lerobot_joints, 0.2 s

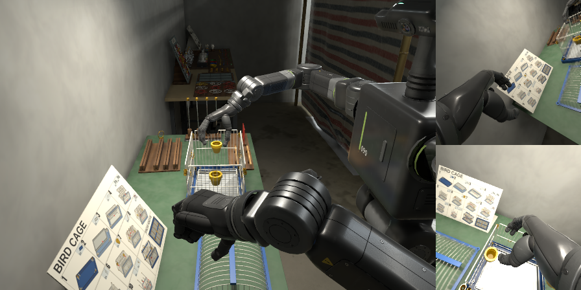R joints 84 78 -83 118 72 -46 53, 469 -280 281, 12 37 -92, 99 -2 12, 55, tips 15 12 124, 24 82 125, 6 82 125, -10 41 66, -22 39 60. L joints 63 71 -41 105 98 -58 -11, 488 292 377, 26 -22 -94, -72 61 -35, 55, tips 15 -12 124, 24 -82 125, 6 -82 126, -10 -40 66, -21 -39 60. Torso joints 379. Base. Camera 454 698 752, 0 -90 -44, -100 1 -2
{"right_j1.pos": 84.3, "right_j2.pos": 78.4, "right_j3.pos": -83.0, "right_j4.pos": 117.8, "right_j5.pos": 71.8, "right_j6.pos": -46.1, "right_j7.pos": 53.4, "right_grip.pos": 57, "right_thumb_x.pos": 14.6, "right_thumb_y.pos": 11.8, "right_thumb_z.pos": 124.4, "right_index_x.pos": 24.0, "right_index_y.pos": 81.6, "right_index_z.pos": 125.4, "right_middle_x.pos": 6.0, "right_middle_y.pos": 81.9, "right_middle_z.pos": 125.1, "right_ring_x.pos": -9.8, "right_ring_y.pos": 40.7, "right_ring_z.pos": 66.3, "right_little_x.pos": -21.5, "right_little_y.pos": 39.0, "right_little_z.pos": 59.7, "left_j1.pos": 62.6, "left_j2.pos": 71.3, "left_j3.pos": -40.6, "left_j4.pos": 105.3, "left_j5.pos": 97.8, "left_j6.pos": -58.1, "left_j7.pos": -11.2, "left_grip.pos": 58, "left_thumb_x.pos": 15.1, "left_thumb_y.pos": -11.7, "left_thumb_z.pos": 124.4, "left_index_x.pos": 23.8, "left_index_y.pos": -81.6, "left_index_z.pos": 125.2, "left_middle_x.pos": 6.4, "left_middle_y.pos": -82.2, "left_middle_z.pos": 125.6, "left_ring_x.pos": -9.8, "left_ring_y.pos": -39.9, "left_ring_z.pos": 65.9, "left_little_x.pos": -21.4, "left_little_y.pos": -38.6, "left_little_z.pos": 59.7, "t1.pos": 379.3, "forward.pos": 0.0, "left.pos": 0.0, "turn_left.pos": 0.0}

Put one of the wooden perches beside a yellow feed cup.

{"right_j1.pos": 84.3, "right_j2.pos": 78.4, "right_j3.pos": -83.0, "right_j4.pos": 117.7, "right_j5.pos": 71.9, "right_j6.pos": -46.0, "right_j7.pos": 53.3, "right_grip.pos": 57, "right_thumb_x.pos": 14.6, "right_thumb_y.pos": 11.6, "right_thumb_z.pos": 124.4, "right_index_x.pos": 23.9, "right_index_y.pos": 81.5, "right_index_z.pos": 125.4, "right_middle_x.pos": 5.9, "right_middle_y.pos": 81.5, "right_middle_z.pos": 125.0, "right_ring_x.pos": -9.8, "right_ring_y.pos": 40.7, "right_ring_z.pos": 65.8, "right_little_x.pos": -21.3, "right_little_y.pos": 39.0, "right_little_z.pos": 59.3, "left_j1.pos": 62.6, "left_j2.pos": 71.2, "left_j3.pos": -40.6, "left_j4.pos": 105.3, "left_j5.pos": 97.7, "left_j6.pos": -58.1, "left_j7.pos": -11.1, "left_grip.pos": 58, "left_thumb_x.pos": 15.2, "left_thumb_y.pos": -11.9, "left_thumb_z.pos": 124.4, "left_index_x.pos": 23.7, "left_index_y.pos": -81.8, "left_index_z.pos": 125.2, "left_middle_x.pos": 6.3, "left_middle_y.pos": -82.2, "left_middle_z.pos": 125.6, "left_ring_x.pos": -9.8, "left_ring_y.pos": -39.9, "left_ring_z.pos": 65.8, "left_little_x.pos": -21.0, "left_little_y.pos": -39.1, "left_little_z.pos": 59.3, "t1.pos": 379.3, "forward.pos": 1.2, "left.pos": -1.5, "turn_left.pos": -0.4}
